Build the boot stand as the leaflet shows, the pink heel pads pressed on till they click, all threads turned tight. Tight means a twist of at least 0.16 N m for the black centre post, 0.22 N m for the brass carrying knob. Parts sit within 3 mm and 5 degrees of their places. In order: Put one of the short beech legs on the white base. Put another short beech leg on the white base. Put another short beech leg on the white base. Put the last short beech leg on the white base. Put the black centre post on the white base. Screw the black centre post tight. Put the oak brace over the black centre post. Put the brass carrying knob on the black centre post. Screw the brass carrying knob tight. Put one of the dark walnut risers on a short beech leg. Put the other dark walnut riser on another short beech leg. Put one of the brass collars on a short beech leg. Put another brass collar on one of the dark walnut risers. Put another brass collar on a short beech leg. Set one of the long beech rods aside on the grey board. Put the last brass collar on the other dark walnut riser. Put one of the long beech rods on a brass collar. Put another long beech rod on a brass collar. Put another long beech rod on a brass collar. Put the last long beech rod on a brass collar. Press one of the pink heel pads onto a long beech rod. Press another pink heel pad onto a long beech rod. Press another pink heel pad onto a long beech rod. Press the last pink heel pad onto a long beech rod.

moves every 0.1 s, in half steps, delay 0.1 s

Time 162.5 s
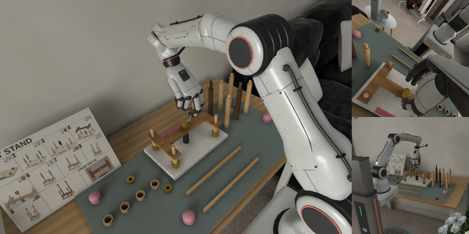C540 R502636433487598515569519430049t520531676i534601678m509601678r486557590l470556582e538547357

R553474576498464490500r500500503
R551474575498464490500r500500502l500500501
R553472576497462489500
R551474575497462489500
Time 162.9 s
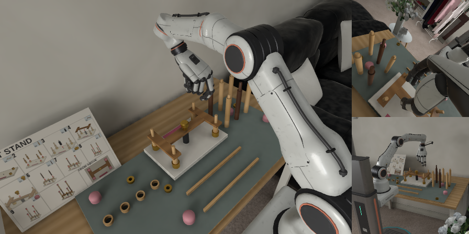C540 R512631447490599509585513449049t521531676i534601678m509601678r486557593l470556584e538552363

R552474577497464489500
R552474577497464489500
R549478574497464489500
R547486570496464491500
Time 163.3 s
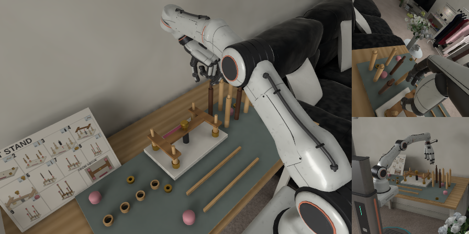C540 R525625465496600502597504477049t521531676i534601678m509601678r486557594l470556584e539565373

R534502555499474493500
R520522531500486496500
R506522510
hold
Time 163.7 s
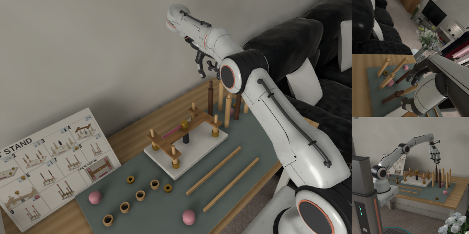C540 R530628473499600499599501489048t521531676i534601678m509601678r486557594l470556584e539572377

hold
hold
R500502500m500499500
R500512500503500499500t501505500i500495500m500495500
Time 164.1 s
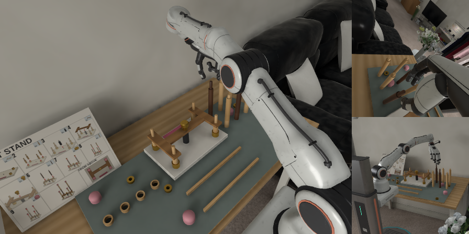C540 R530628473499600500599501489048t521531676i534601678m509601678r486557594l470556584e539572377

R499524502m500495500
R499540502i500495500m500495500
R500554500t500504500i500495500m500495500
R501558498
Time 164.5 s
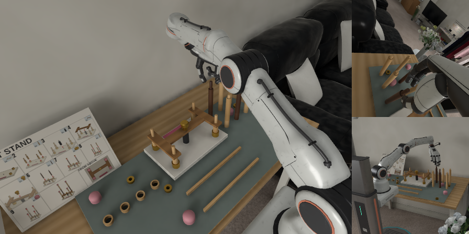C540 R530637474500600500599500489037t522537676i534595678m509594678r486557594l470556584e539572377

R501552498t500504500i500497500m500498500
R501542498m500498499
R501526498t501509498i499495499m500495498r500500497l501500497
R502512496t500501500i500499500m500499500r499500500l501500500
